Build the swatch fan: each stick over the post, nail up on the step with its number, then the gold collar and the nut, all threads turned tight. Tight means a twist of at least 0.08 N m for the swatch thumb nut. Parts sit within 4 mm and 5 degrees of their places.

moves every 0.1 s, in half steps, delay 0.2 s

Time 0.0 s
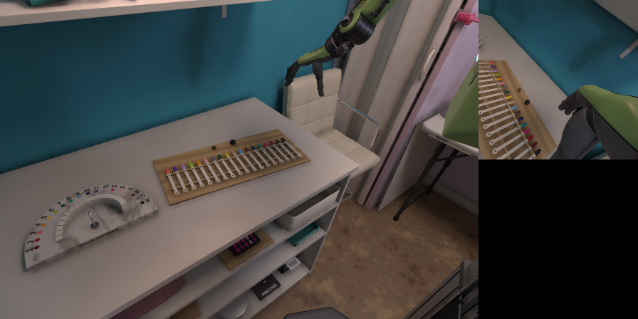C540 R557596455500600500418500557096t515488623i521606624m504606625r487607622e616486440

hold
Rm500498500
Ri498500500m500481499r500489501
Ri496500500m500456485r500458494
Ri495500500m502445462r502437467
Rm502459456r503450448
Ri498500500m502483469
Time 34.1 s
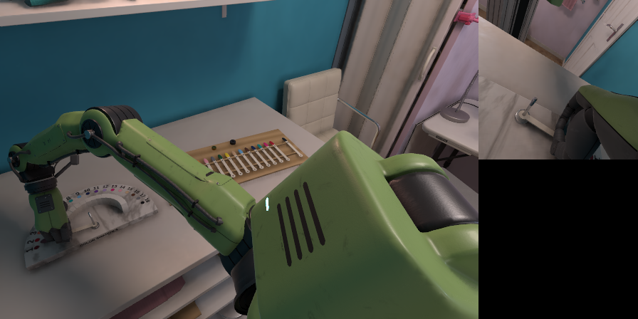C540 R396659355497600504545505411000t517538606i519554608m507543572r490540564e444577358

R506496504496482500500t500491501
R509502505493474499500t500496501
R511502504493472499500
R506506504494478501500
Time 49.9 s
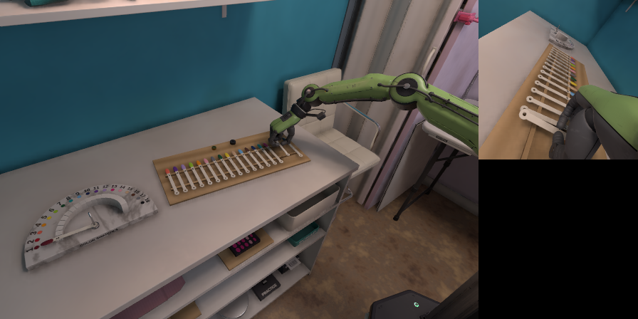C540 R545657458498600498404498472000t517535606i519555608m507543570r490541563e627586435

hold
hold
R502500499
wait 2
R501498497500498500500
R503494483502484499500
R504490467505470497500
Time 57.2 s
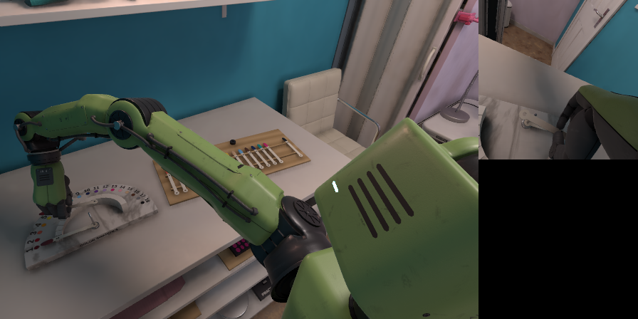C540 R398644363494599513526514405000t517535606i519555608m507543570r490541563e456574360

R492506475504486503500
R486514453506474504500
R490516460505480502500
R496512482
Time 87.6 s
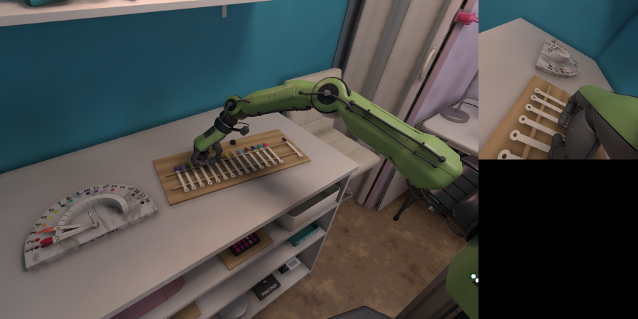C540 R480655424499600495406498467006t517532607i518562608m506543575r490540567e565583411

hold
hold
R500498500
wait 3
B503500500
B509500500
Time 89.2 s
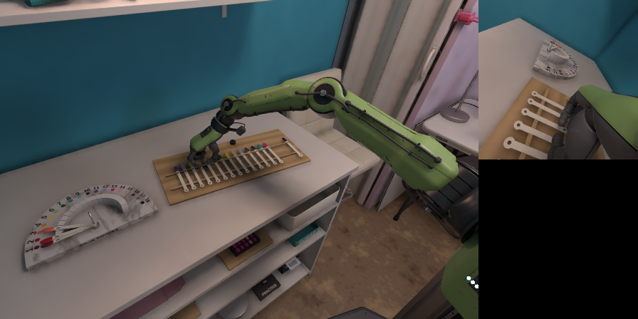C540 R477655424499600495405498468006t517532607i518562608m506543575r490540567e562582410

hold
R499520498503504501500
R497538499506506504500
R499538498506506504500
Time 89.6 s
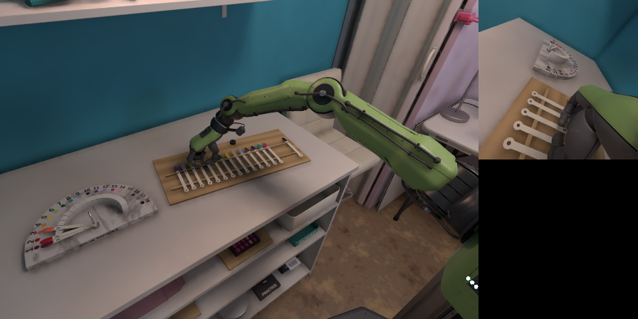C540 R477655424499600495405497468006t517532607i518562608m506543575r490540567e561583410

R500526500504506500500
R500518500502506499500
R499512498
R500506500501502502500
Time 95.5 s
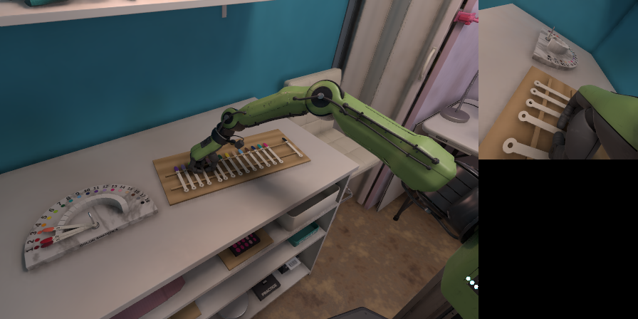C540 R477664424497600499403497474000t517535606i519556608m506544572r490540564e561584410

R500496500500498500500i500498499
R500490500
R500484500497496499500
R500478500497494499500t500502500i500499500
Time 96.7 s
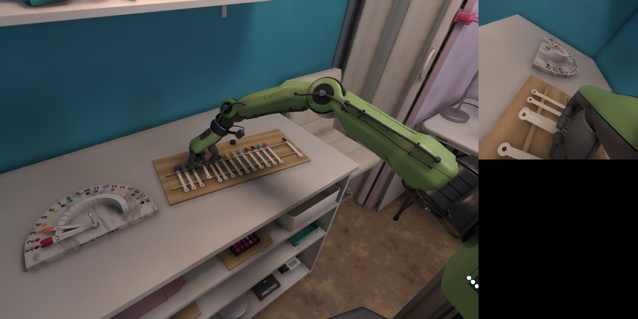C540 R477657424498600497405497469000t517535607i519555608m506544570r490540563e561582410

R511486472505466497500
R514484473505466497500
R516486474505466497500
R515486475505466497500
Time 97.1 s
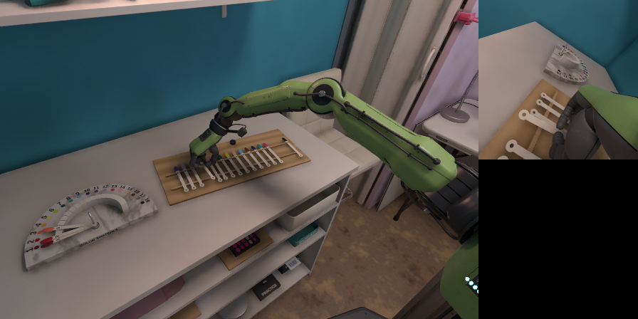C540 R478655420500600500413500451000t517535607i519555608m506544570r490540563e561582409

R514486473505466497500
R514488473505466497500
R516488472505466497500
R516488474504466498500
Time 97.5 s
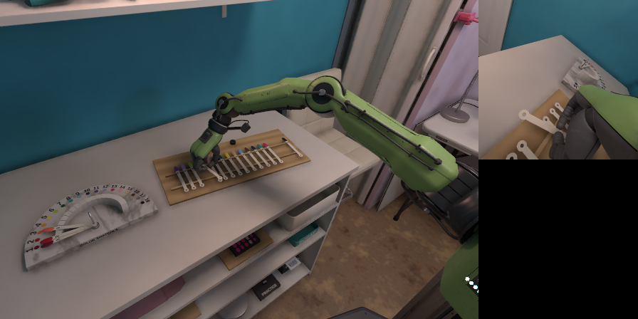C540 R481652415501600503426503433000t517535607i519555608m506544570r490540563e559580407

R516488474504464498500
R515490475503464496500
R512488474503466496500
R512486474503466496500
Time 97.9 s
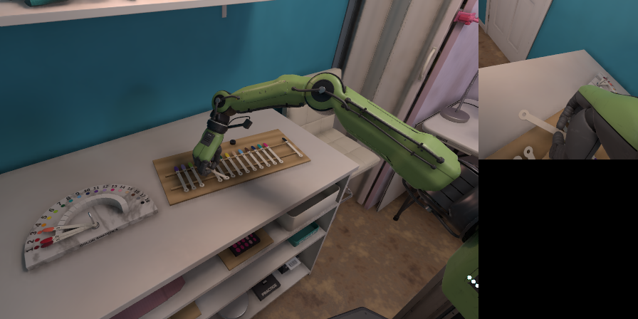C540 R484650410501600507446507416000t517535607i519555608m506544570r490540563e558577405

R513484476504466498500
R513488476502466499500
R513488476502466499500
R511488477501464497500
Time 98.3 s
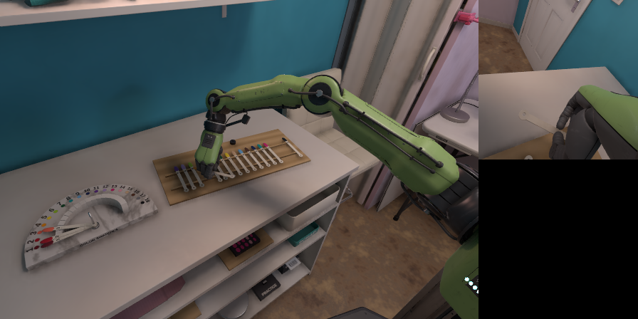C540 R487647404500599510472510404000t517535607i519555608m506544570r490540563e555577401

R510488475503464496500
R511490477501468497500
R506494486499480498500
hold
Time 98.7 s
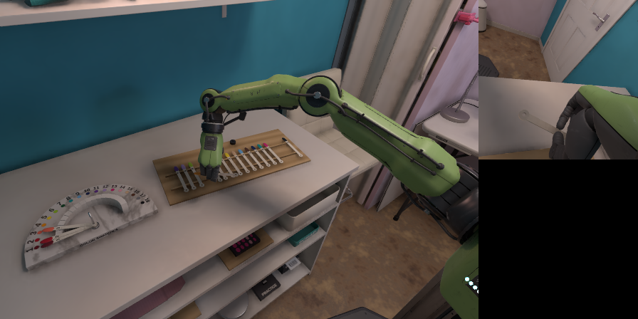C540 R489645399499599511498511401000t517535607i519555608m506544570r490540563e552575396

hold
hold
B505500500
R499500498500500500500 B514500500
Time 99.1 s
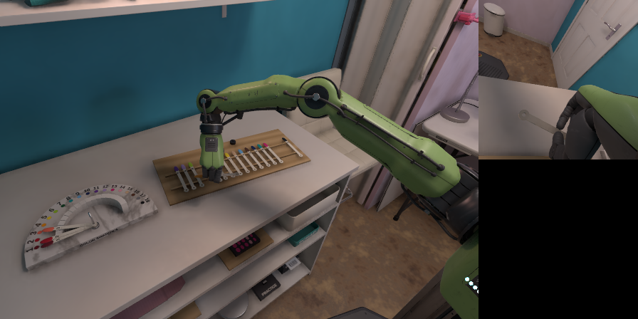C540 R490644398499599511504511401000t517535607i519555608m506544570r490540563e551575396

B524500500
R495502498 B534500500
B543500500
B550500499
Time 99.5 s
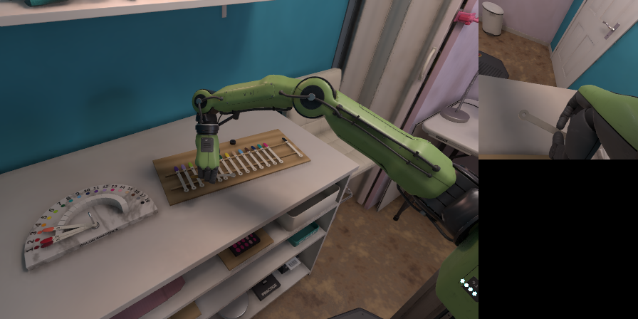C540 R484644396498599511504511401000t517535607i519555608m506544570r490540563e543575393

B556500499
B562500499
B567500500
B569500500
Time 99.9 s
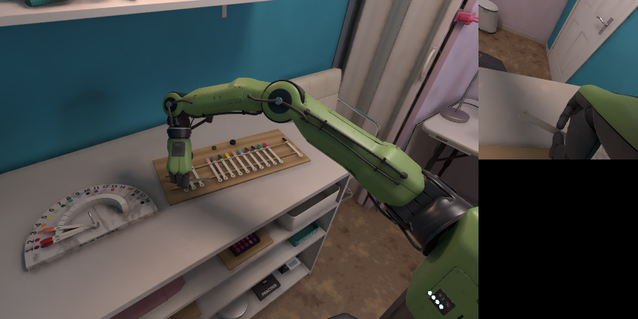C540 R463644390499599511503511401000t517535607i519555608m506544570r490540563e520575386

B570500500
B569500500
B568500499
B565500499
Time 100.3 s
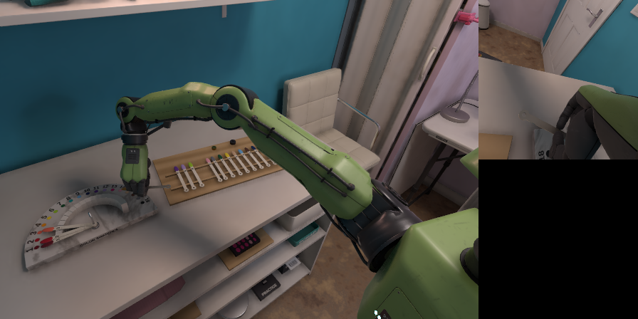C540 R434644381499599511503511401000t517535607i519555608m506544570r490540563e492575377

B559500500
B553500500
B546500500
B537500500
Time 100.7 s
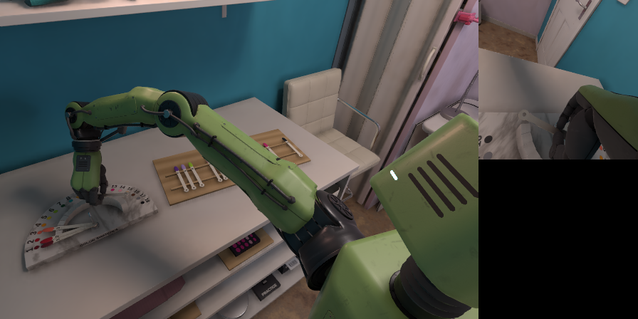C540 R409644373499599511503511401000t517535607i519555608m506544570r490540563e468575369

B528500500
B519500500
hold
hold
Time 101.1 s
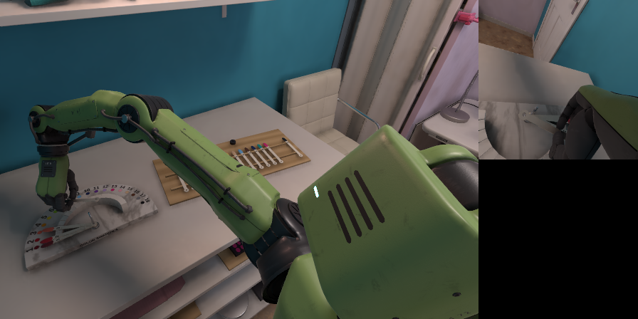C540 R395644368499599511503511401000t517535607i519555608m506544570r490540563e455575365

R504498500
hold
hold
hold
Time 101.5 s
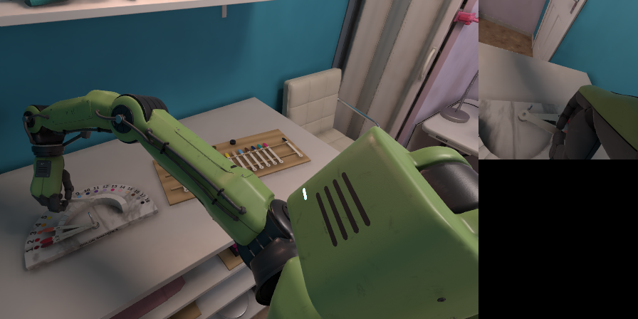C540 R395644368499599511503511401000t517535607i519555608m506544570r490540563e455575365

hold
hold
hold
R499508474500494500500
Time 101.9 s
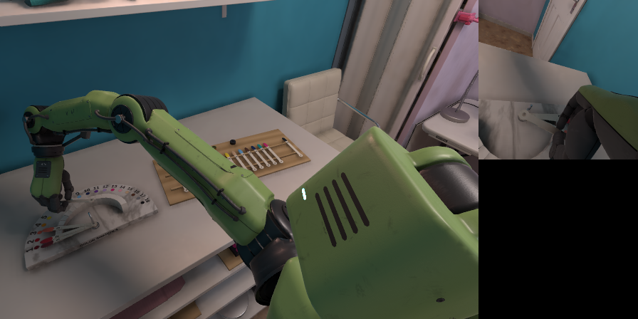C540 R394644368499599511503511401000t517535607i519555608m506544570r490540563e455575365

R499514452500490500500
R500512458
R499508480
R500508496500500500500
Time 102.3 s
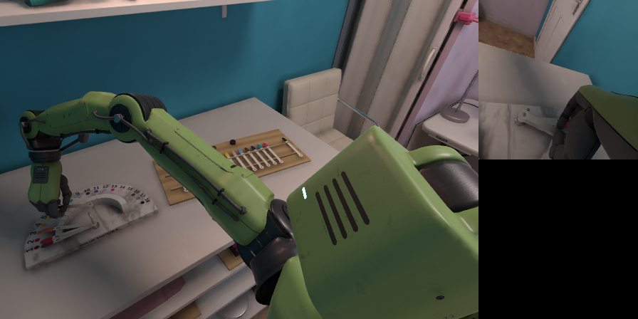C540 R394646362498599511508511401000t517535607i519555608m506544570r490540563e455573363

R501508497
R501506497
R500504496
R501506497
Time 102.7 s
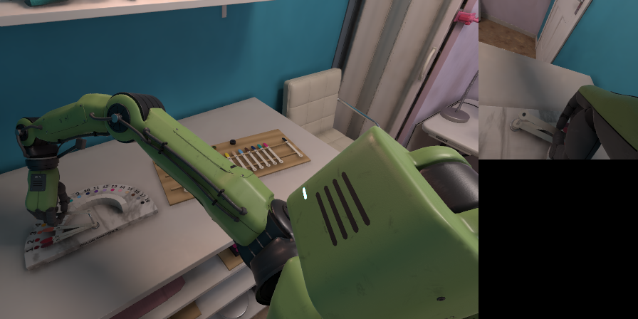C540 R394648360498599512508512401000t517535607i519555608m506544570r490540563e454573363

R500506500500500500500
R500506500
R500506500501500502500
R500504500
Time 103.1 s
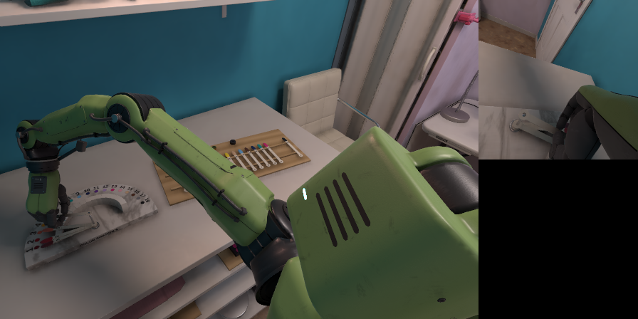C540 R394649360498599512508512401000t517535607i519555608m506544570r490540563e454574363

hold
R500500500
hold
R500500500
R501506502500504500500
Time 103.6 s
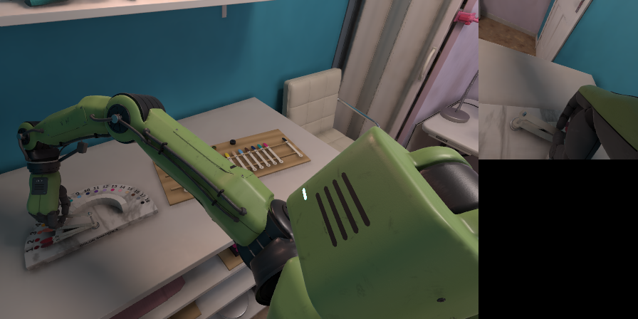C540 R394650360498599512508512401000t517535607i519555608m506544570r490540563e454574363

R500512504500510500500
R500518504500518500500
R499522507498522501500
R499524507498522501500
R499524507501518502500t501502499
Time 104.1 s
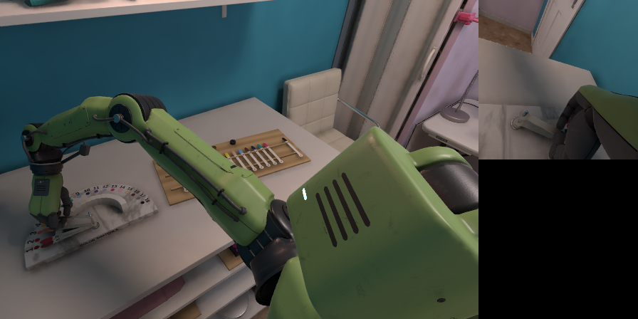C540 R394653361499599512498512401000t517535607i519555608m506544570r490540563e456575366

R498522505501512502500
R499518503501508502500
hold
hold
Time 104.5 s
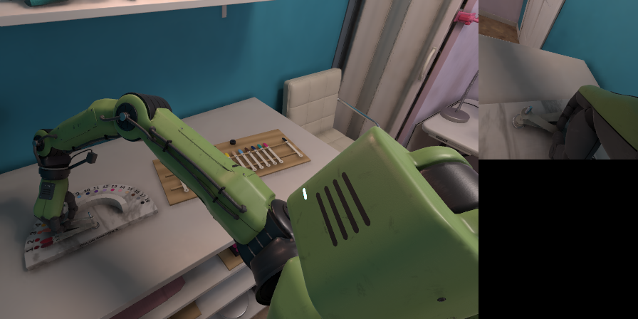C540 R394658363499599512487512402000t518535607i519555608m506544570r490540563e457576368

hold
R500500500t500501499
Rt500500499i500499500
Rt500498500i500502500
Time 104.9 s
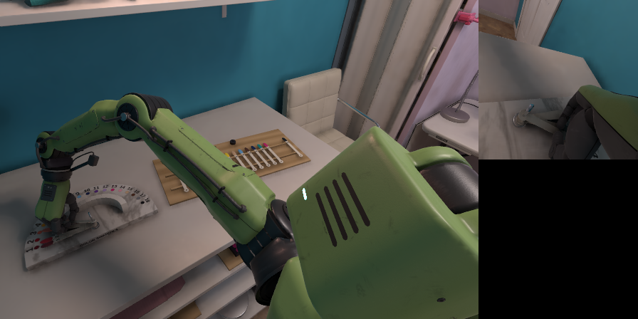C540 R394659363499599512486512402000t518535607i519555608m506544570r490540563e457576368

Rt500497501i499503500
Rt500496500i499505500
Rt500498500i499506500m500500502r500500501
Rr500500502
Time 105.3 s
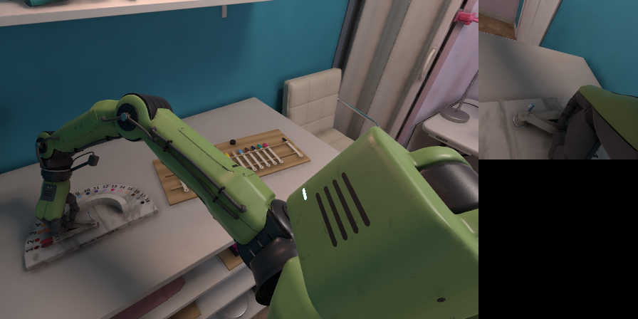C540 R394659363499599512486512402003t517533607i518557608m506544570r490540563e457576368

Rt500501500m500500502r500500503
Rm500500502
Rm500500502
R500496500
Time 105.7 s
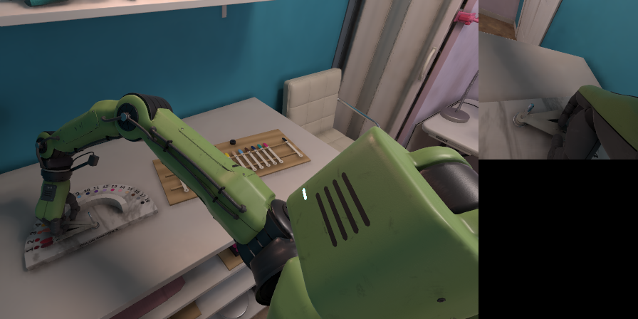C540 R394659363499599512486512402006t517532607i518562608m507543572r490540565e457576368

R500492500
R499488498499498498500t500497500i500502500
R501484497
R502486499501492497500t499492500i499508500
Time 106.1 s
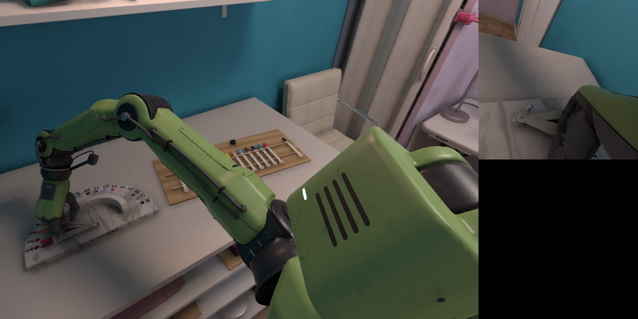C540 R394657363499599512486512402007t517531607i518563608m507543574r490540566e457576368

R502494499504482498500t499492500
R503500496507474497500i499506500
R501500493506470495500
R502498490506468495500
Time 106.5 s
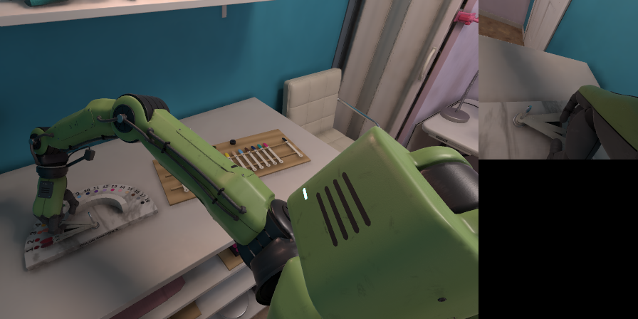C540 R394656362500599514498514401019t517523607i517571608m507543574r490540566e455576365

R502500490506468495500
R501500488505470493500
R500500487504470494500
R501500484504470494500
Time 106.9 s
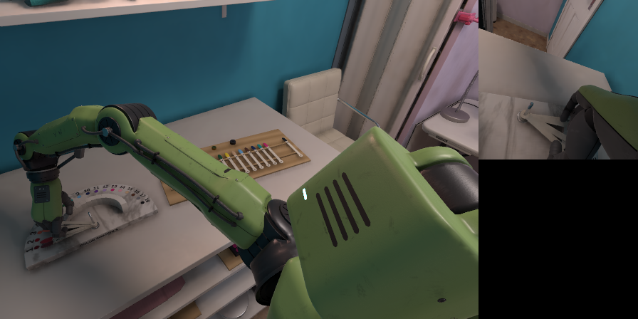C540 R395655361500598518521518404020t516522607i517572608m507543574r490540566e450578358

R501500484501470493500
R504504485502482495500
R509510491500502496500
R512512497501512497500
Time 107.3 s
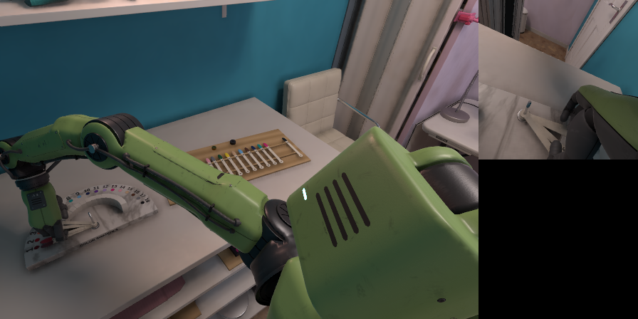C540 R395656357500598520540518410020t516522607i517572608m507543574r490540566e446580352

R506506499499510498500
R502500499500504500500
hold
hold
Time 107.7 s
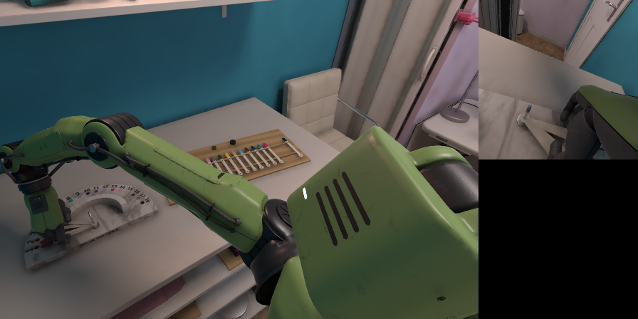C540 R396657357503598520535518408020t516522607i517572608m507543574r490540566e447580353

R498506501501502502500
R496510502502504504500
R496512502
R496508502500500504500
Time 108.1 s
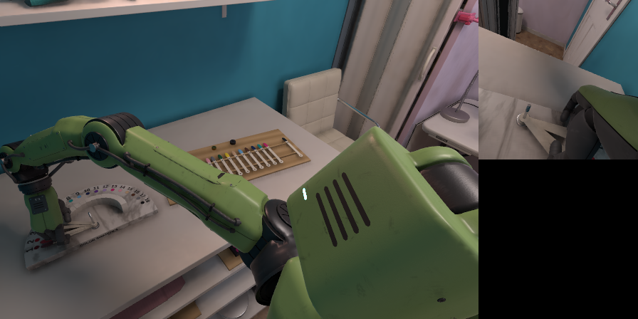C540 R396658357502598520534519408020t516522607i517572608m507543574r490540566e447580354

R497506504500502504500
R496500506
R496500506501504502500
R495500504501502502500
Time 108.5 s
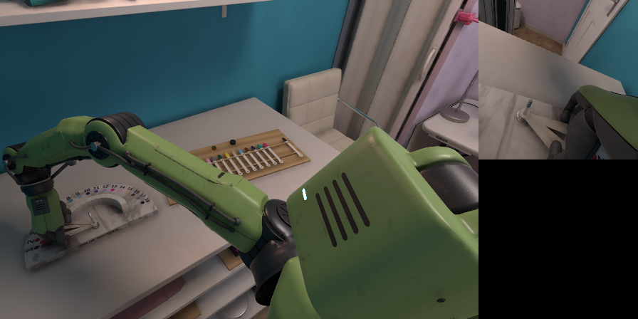C540 R395660358500598521532520407020t516522607i517572608m507543574r490540566e447580354

R497496504
R498494501
R497496504
R495498504501500502500
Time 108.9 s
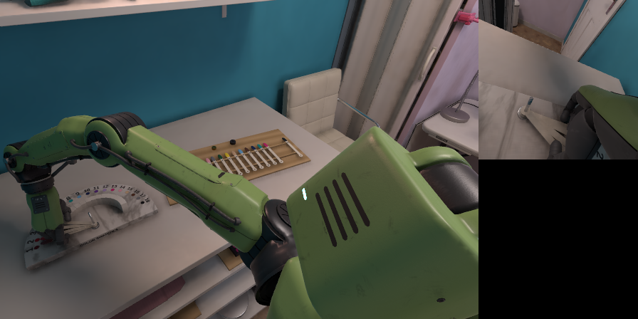C540 R394659359499598521531520407021t516522607i517572608m507543574r490540566e447580355

R495500507502500504500
R495500507
R496500506501502502500
R496498506499502503500
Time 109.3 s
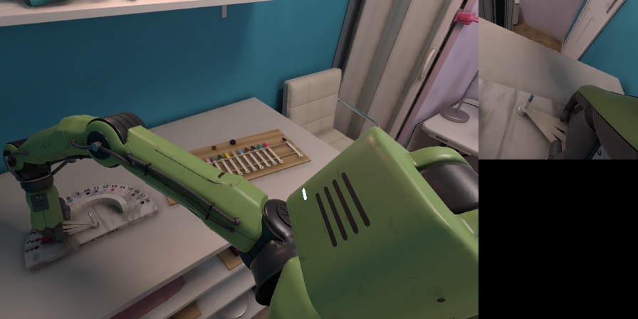C540 R393659360498598522531521407021t516522607i517572608m507543574r490540566e447580355

hold
R499500503
R500498500
R499492498
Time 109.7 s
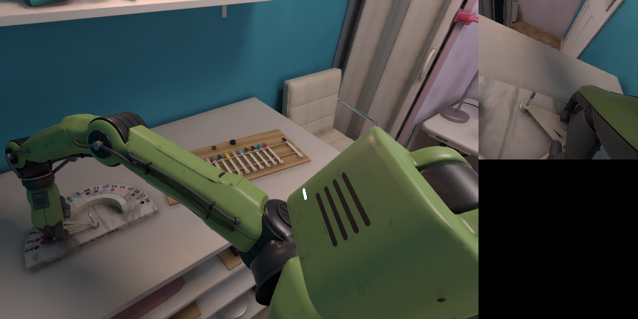C540 R393659361496598522529522407020t516522607i517572608m507543574r490540566e447580355

R499486498499498498500
R499484498501498497500
R501490497501498497500
hold
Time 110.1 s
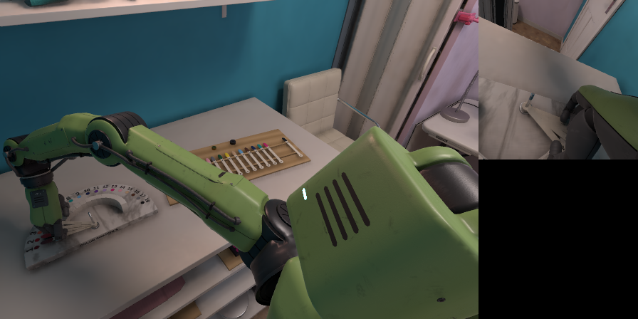C540 R393656361497598522530521407020t516522607i517572608m507543574r490540566e447580355

hold
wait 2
R500478500497500499500t501503500i501497500
R499458503496504497500t500502499i500498499m500500499r500500499
R500452513496516500500t500503500i500497500m500500501r500500501
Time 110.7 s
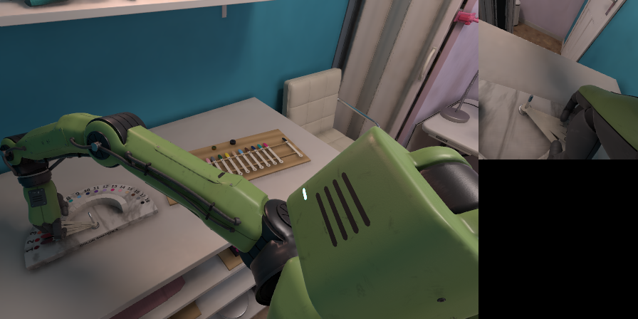C540 R393656361498598521531521407020t516522607i517572608m507543574r490540566e447580355

R499458525495528504500t500503500i500495500
R498466532495536504500t501503500m500500501r500500501
R499474534495538504500t501503500i501495500
R498482532496538502500t501503500i501496500
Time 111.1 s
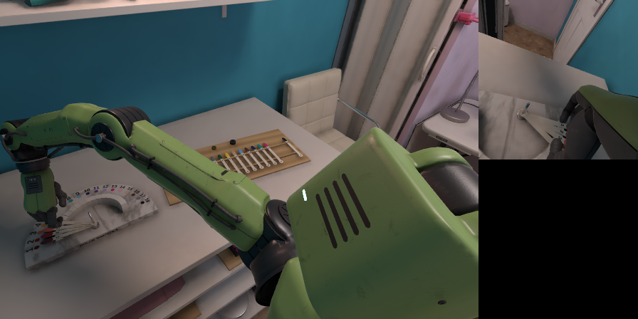C540 R392646364500598518517518403014t517526606i517567608m507543575r490540567e451577359

R497490530496538502500i500497500
R495498531497536504500t500503500
R493504532497536504500t499500500
R493508532496538502500i500498499m500500498r500500498
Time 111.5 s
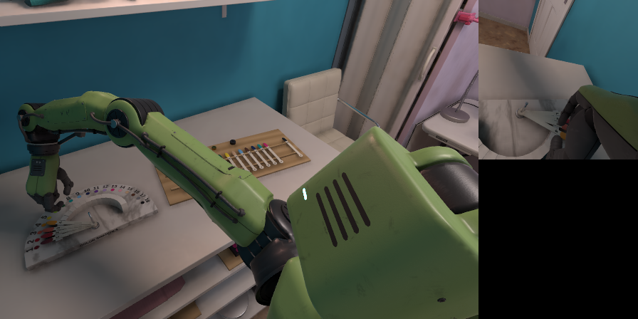C540 R392643371503599515489515402009t518529606i518562608m507543575r490540567e455576366

R493510532496538502500t500502500i500499500m499500500r500500499
R494510534496536502500t500501499i500499499m500500499r500500499
R492510535496536502500t500501499m500500499r500500499
R492506535495538503500t500501500i500501500m500500501r500500501
